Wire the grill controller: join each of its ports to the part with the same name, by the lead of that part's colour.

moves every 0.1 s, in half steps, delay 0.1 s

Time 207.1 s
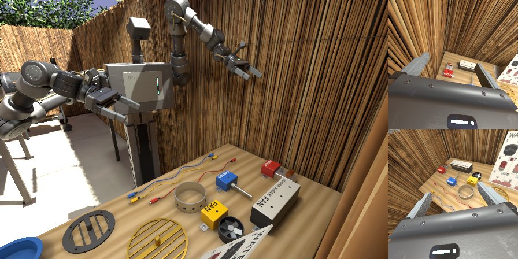C523 R449547393590543495492506400110e338554392 L572525455564545437430500429110e481450502

hold
R500496500 L500496500
R500484500e500484500 L500484500e500484500
R500468500e500468500 L500468500e500466500
R499452502e500454500 L499452502e500454500
R499442502e503446497 L499442502e494452504
R499446502e503448497 L499446502e495454502
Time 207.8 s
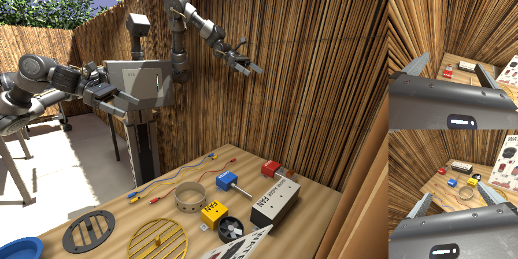C523 R449542393590543495492506400110e339549392 L572519455564545437430500429110e481445502

R500450500e501452498 L502450501e497454501
R500456500e500456500 L502458501e503456499
R503458499e500456500 L501458498e502454501
R502456501e500456500 L500456500e500454500
R500454500e500454500 L499454502e500454500
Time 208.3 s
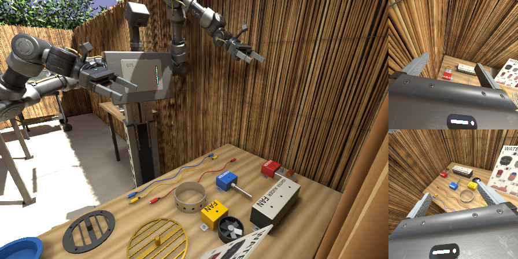C523 R449529393590543495492506400110e339537392 L572507455564545437430500429110e480433502

R499454502e497454501 L499454502e501454498
R499464502e497460503 L499464502e506456496
R500478500e497474503 L500478500e509468495
hold
hold
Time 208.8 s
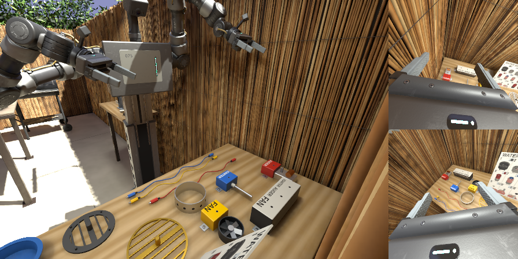C523 R449519393590543495492506400110e338526392 L572497456564545437430500429110e482422501

hold
L500496500
R499498502
R499498502500500500460 L500498500501500498460
R499502502499500502460 L507500492503504493460e502508484
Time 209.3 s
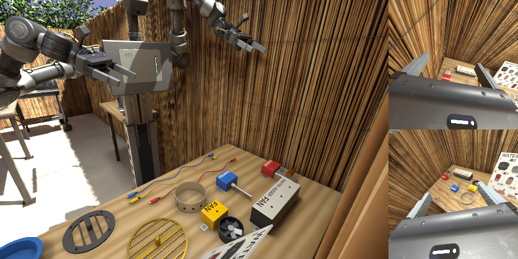C523 R449520393590543495492506400110e338526392 L572497456564545437430500429110e481422501

R499506502499500504460 L516502483508510486460e510514476
R499512502497498507460 L529502464516518470460e523522464
R501516503496498509460 L542502450524524456460e531532450
R499520504496498511460 L553502437531528446460
R498526506495498513460e504480495 L559504433535530439469
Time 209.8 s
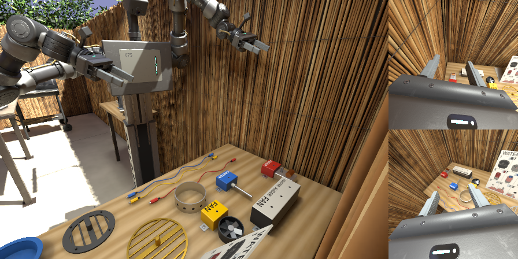C523 R449521394589546495493504400069e339525392 L576497449565539434424521438056e485427495

R498526506494496515470e502474494 L559504429535530434500
R496524505494496515500e507472494 L558502431536528433500
R497522507496496516500e505476493 L557502433536524433500
R497526507496498516500e505476493 L560504431536520433500
R497524507495498513500e504476495 L558502431534518432500
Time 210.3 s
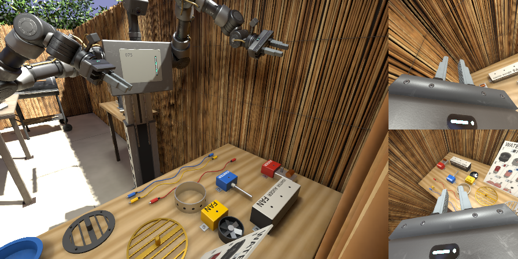C523 R448528395582557495495499400025e340520391 L591498432565524428440574470025e495440480

R495524507495496513500e510480496 L558502431535516430500
R495524507496496516500e513480494 L558502431536514428500
R495524507496496516500e513478494 L558502431536512428500
R498524506497496514500e510476496 L557502433534508427500
R497524507495496513500e510478496 L557502433534506427500
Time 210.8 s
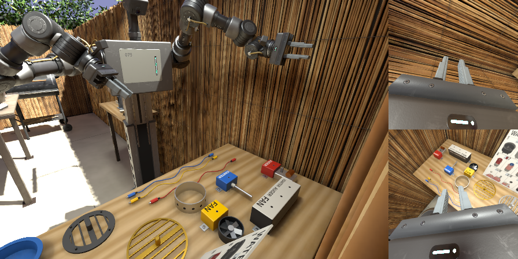C523 R447534396575566495498495400025e343515389 L605499414564507423492600502025e503459467

R497522507495496513500e515478495 L557502433534502427500
R495524507496496516500e519482495 L559500433532498427500
R495524507496494516500e519482495 L559500433532496427500
R497524507497494514500e517478494 L557502434532494427500
R496524505497496514500e515480495 L544500438532494427500
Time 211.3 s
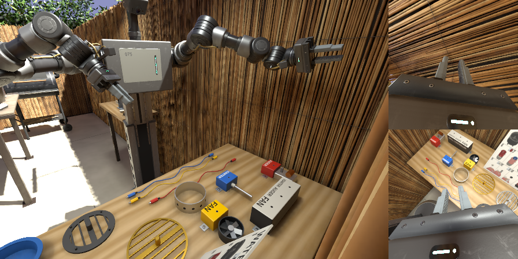C523 R446540398567574495503491400025e346510388 L619500397561489421551581529025e515482461

R495524507497496514500e515478495 L523498443532496427500
R493522508497496514500e515480495 L486492449533500429500
R489524511497496514500e514480497 L449490456534504432500
R485524509497496514500e513480499 L409486463535510434500
R484524508495496513500e513480499 L380486467535514434500
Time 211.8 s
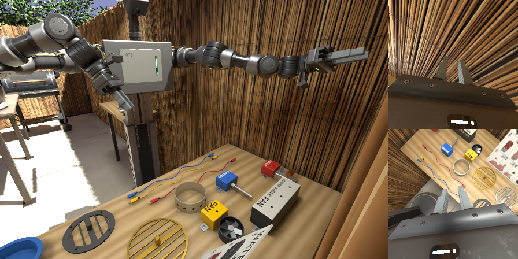C523 R445546400558582495508489401025e350505387 L621500383551477417585527545025e524503462

R484526508495496513500e513482499 L366484468533516434500
R485526511497496514500e515482500 L364486469530516432500
R487524512497498514500e516484498 L369484473526518431500
R487524512497498514500e518484499 L370486475524518430500e434532482
R487524510497496514500e518484499 L379484479518518434500e458564496
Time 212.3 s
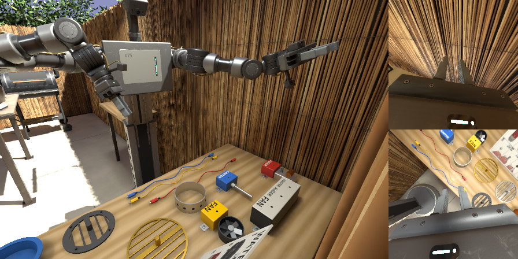C523 R442553402548588494512487402025e353501387 L589497375526479406587464532025e504508455

R485524509497496514500e515486500 L380490477515518437500e479590504
R488520508497496512500e518484499 L379490475511520435500e494582510
R488522508497496512500e518484499 L372490474508522432500e496560509
R487524510497496514500e522484500 L367486477503522428500e500548511
R485526511497496514500e524484499 L365486478500524426500e510544513
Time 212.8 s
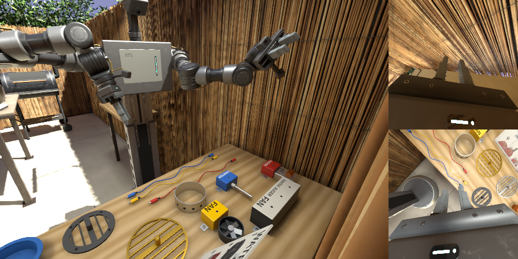C523 R439558404538592493517486402025e357497386 L559494370500484401556418513025e497525455

R485524511497496514500e524484499 L365486478497524428500e522542515
R485524509497498514500e523486501 L367488477494526429500e537536519
R487524510497496514500e526486500 L365488476490526429500e544530520
R487524510497496514500e525486502 L366488478485528429500e548518519
R487524512498496514500e527486502 L364488479483530430500e549502518
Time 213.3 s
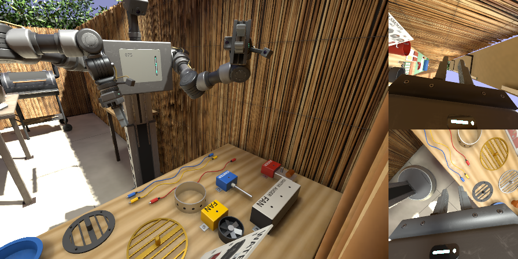C523 R435565407526596491522485404025e364493386 L522491363470490405494401512025e504535459

R485524511498496514500e527488502 L364488479480530432500e550486514
R485524509498496514500e528490500 L366490480475530434500
R485524509497496514500e530490501 L369490484472532435500
R484524508497496514500e529486503 L381496491475530438500e510450491
R482522508497496514500e528486505 L397510504479526440500e513458494
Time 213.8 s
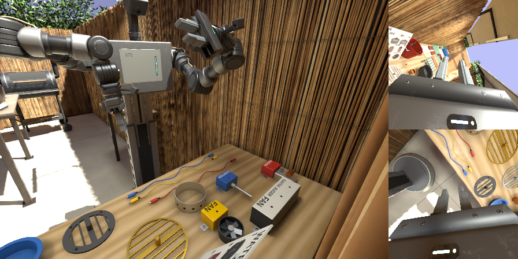C523 R432571409516598490526486405025e370491387 L492489359446496416451420535025e509530460

R481522505498496514500e528488505 L425530521485522442500e521476502
R481520505498496514500e528488505 L448546537494516441500e531488508
R480520503496496516500e528488505 L475566557502510441500e552496521
R478518500496496516500e530488506 L497586572511506440500e571502533
R477518499496496516500e527488507 L513598585519504443500e583488540
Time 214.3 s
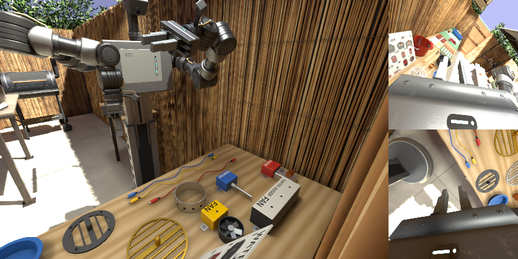C523 R427576410504599489531488406025e376488388 L474497365436520426426457552025e515525461

R475518498496496516500e527490507 L521606593523504443500e592470546
R475518498496496516500e529490508 L524608596526504441500e591450547
R475518497496496516500e529492508 L526608597528506442500e580434547
R474518496496496516500e529492508 L527608599530510443500e566418540
R474518496496496516500e531494508 L529606600531512444500e549408533
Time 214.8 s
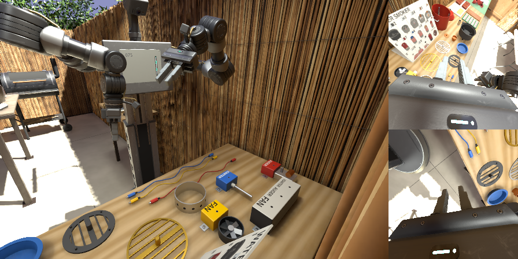C523 R421581410491599485536489407025e383485389 L478523387454560435414489550025e536518471

R474516496496496516500e531494508 L529606600533514444500e531404524
R474516496496496516500e533496509 L530604601535514445500e511400515
R474518496496496516500e533498509 L529602600536516448500e492402503
R474518496498496516500e535500510 L528602602537516450500e473406493
R475516497498496516500e535500510 L528600602541518452500e455412482
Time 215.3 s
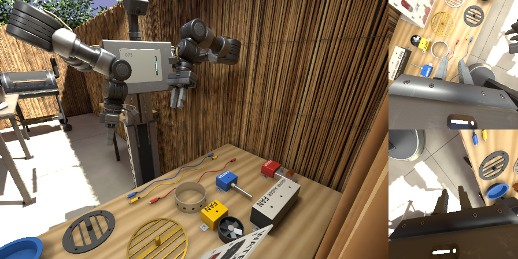C523 R414585409479596482541491409025e391484391 L485550412484589458422514561025e543496476

R475516497498496516500e535502510 L530600603543518453500e437422470
R475518498498496516500e536504512 L528598602546520456500e420434459
R473518498498498516500e536504512 L527596604547520459500e401448451
R474518496498498516500e532510511 L529594604548518461500e392472446
R475516497498496516500 L530592603550518462500e390508441
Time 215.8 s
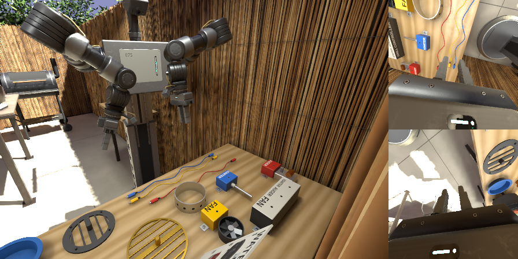C523 R408590408466592479544496410025e399485393 L492574436517598492440517578025e527478469

R475522498498496514500 L523590593546516467500e407550443
R474534500497498512500 L512590578541514473500
R475544503499498508500 L498580553528510483500
R479546504 L487564527516504492500
R484536507499500502500 L485540509
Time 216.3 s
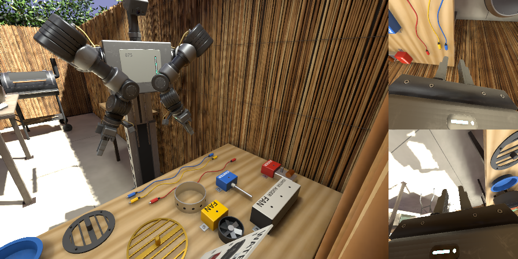C523 R402597408457587477547500412025e405492394 L497596457543588521453501588025e505490456

L492518503501500498500
hold
hold
hold
B501500501
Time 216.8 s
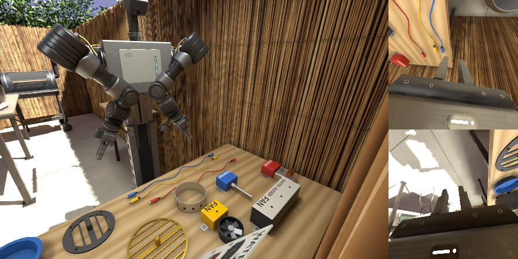C523 R400601409456587476547500412025e405497394 L495601459545586523454500589025e502495455

B510500510
B525501526
R506502496 B541502542
B550502551
R514504493 B554502553
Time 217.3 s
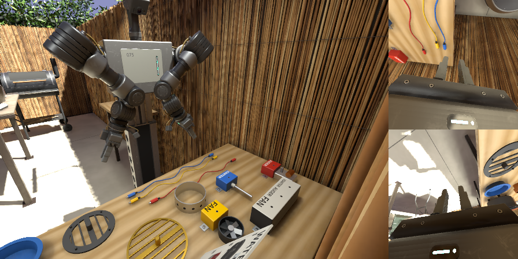C523 R411601401458587473553499415025e419497386 L503600457544586526448501585025e511495453

L504502500 B549502550
B539501540
B523501523
hold
R487496506 L488494504
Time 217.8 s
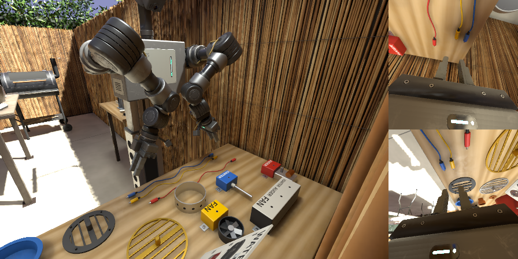C523 R447602382462586468565501424025e454497370 L529602452538587533435499576025e535495451

hold
hold
hold
L507504499
hold
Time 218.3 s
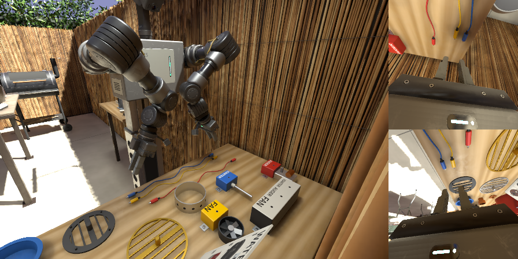C523 R445601383462587467565500424025e454497370 L527601453538586532435500576025e535495451

hold
hold
hold
hold
R501508498 L502510501
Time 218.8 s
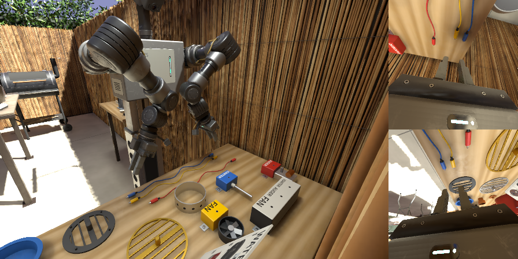C523 R445601383462587467565500424025e454497370 L527601453538586532435500576025e535495451

R499520497 L499520502
R498540495500498500500 L499540502
R499558491 L499556502
R500570489 L501570503
R502570490500498500500 L501570503
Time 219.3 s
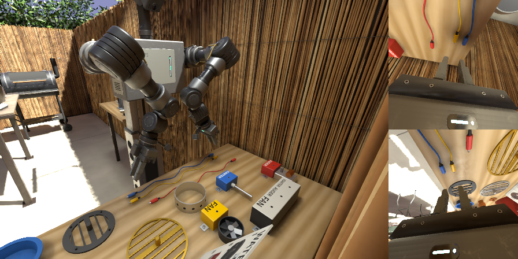C523 R445608382462587467566500425025e454503369 L527608453538586533435500576025e534502450

R500556494 L501558503
R500536496500498500500 L499536502499498502500e505538504
R498516499 L500516500
hold
L500502500
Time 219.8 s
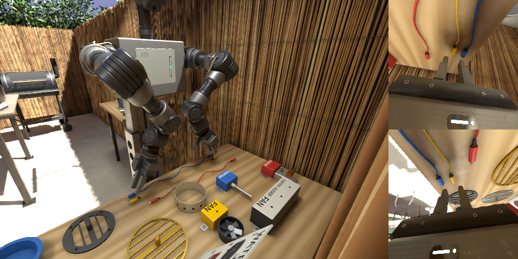C523 R445620380462586467566500425025e454514370 L528620453537587533435499576025e534513450

R500500500
hold
hold
hold
R498506499 L501506503
R499516497500498500500 L505514504
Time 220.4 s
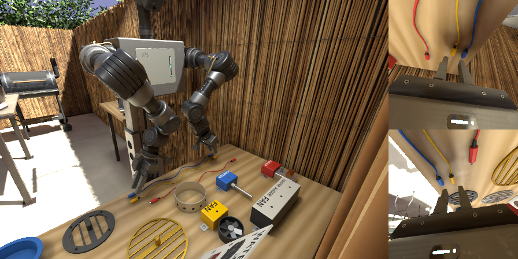C523 R445620380462587467566500425025e454514370 L528621453537587533435500576025e534513450

R495530496 L509530506
R494540493500498500500 L509540506e507542509
R494544493 L510544506499500497500e508554512
R496540494 L508540507e506546511
R496528499e486532497 L505528504e503530508
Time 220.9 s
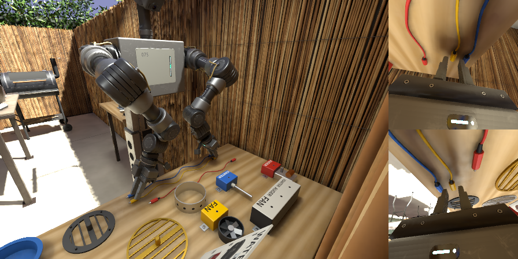C523 R444628379463586466567500426025e454520370 L529628455538587533435500576025e535521451

R498516499e483526493 L501516503
R500508500e487518495 L499508502
Re496506499
R500502500500498500500 L500502500
R500502500500498500475 L500502500500500500475
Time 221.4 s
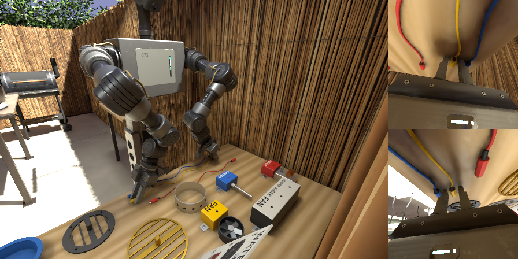C523 R444632379463586466567500426025e451525370 L530632455539586532435501576025e535525452

hold
hold
hold
hold
hold
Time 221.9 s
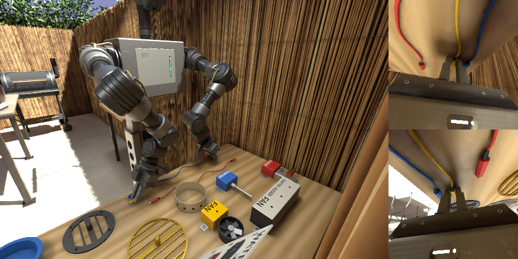C523 R444632379463586466568500427013e451525370 L530632455538586533435500576014e535525452

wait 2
R501490498 L503490497
R501474496 L505474493
R505444493 L506444490
R507422492499502497500 L507420483498498499500
R515410491497504490500 L510410474493496497500
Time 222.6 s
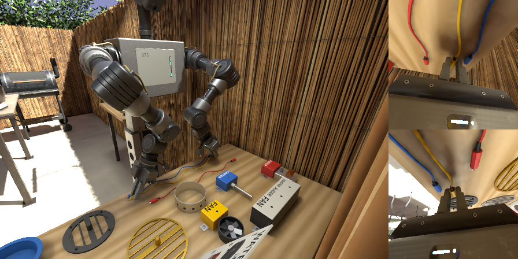C523 R444625378463587466568500427013e451521368 L531625454538586532435501576014e537521452

R525414491497506486500 L513416462484492496500
R537430489495510476500 L518430445474488494500
R549450490493514465500 L520448430465484490500
R562468491493518452500 L522466414452478489500
R572480492495520444500 L524480404444474490500
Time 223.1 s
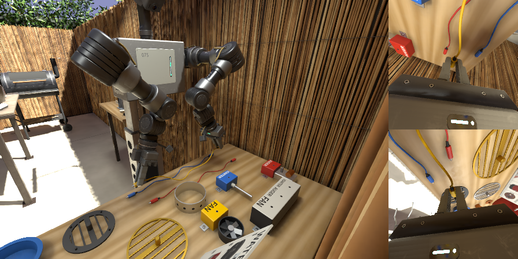C523 R453608375479591464560483422013e446504364 L534607441540590518428519567014e541504453

R578488493496524440500e459488479 L525486396438472494500
R580490494501524438500e451496476 L524490393434470497500
R582490494506524438500e431520468 L524490393435470502500
R581488496508522437500e412546462 L522488392433472505500
R578488495512522438500 L521488394433474510500
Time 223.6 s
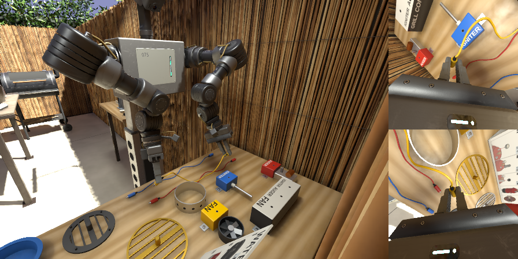C523 R472604374519591464528460413013e435502358 L540604415542589481416546529014e545502456

R578486495515522437500 L521486394434474514500e532518522
R579486495519520437500 L521486394434476519500
R581484498523518438500 L521486394435478521500
R578482495525516439500 L520486396436480524500
R576482494527514440500 L520486398437482528500
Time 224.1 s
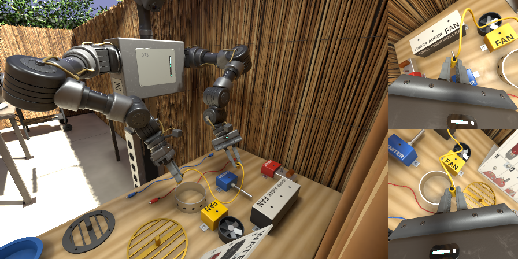C523 R492601372557576470491469405013e411517353 L545600389538574445408537485014e552507461

R572488492527512444500e445576512 L520488402441486528500
R569496494527508450500 L521492409448490527500
R563510493522504461500 L519500421461494523500e499560508
R556524495515502474500 L518510434472496517500e490560503
R550538494509500484500 L515518446483498510500
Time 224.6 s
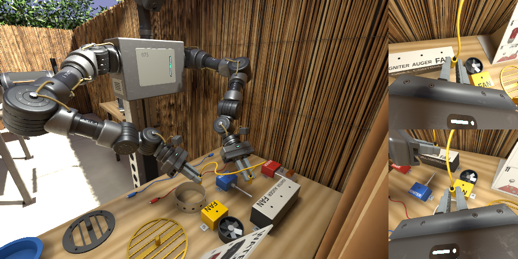C523 R509600370581554477475496403013e400534355 L549598366531554422406505466014e556519465

R541546495503500493500 L511522457
R528540494 L507520473
R518528499 L504516484498500499500
R508512501 L503506493
R504504501500500500500 L501502498
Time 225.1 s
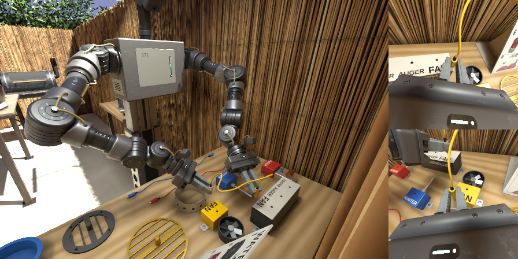C523 R517609369584550478475500403013e407542359 L552603358530550419406500465014e551528463

hold
hold
hold
hold
hold
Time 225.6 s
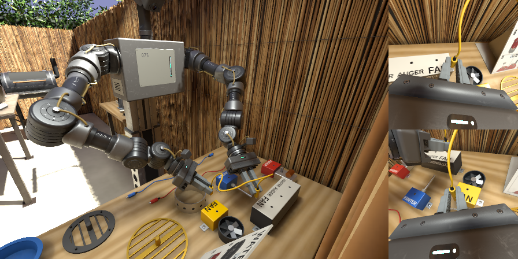C523 R517609369584550478475500403013e407543359 L552603358530550419406500465014e550528463

hold
R503502493 L509502499
R507504483 L520504497
R513506467 L539508494e504518512
R518510455 L553512491e502528512
